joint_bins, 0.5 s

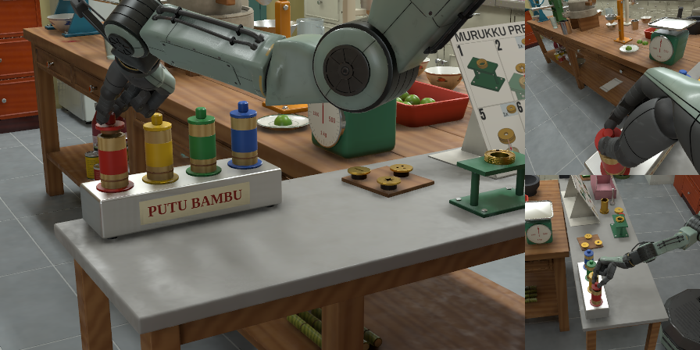R joints -8 34 67 -40 -66 107, 856 -13 196, 63 11 -77, 16 -99 -1, 4, tips 20 38 148, 22 69 151, 8 54 76, -13 51 67. Torso joints 735. Camera -219 866 520, 62 -72 -30, -76 -65 -2

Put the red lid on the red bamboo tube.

128 127 121 126 134 133 0 129 128 129 128 128 128 128 128 128 128 128 128 128
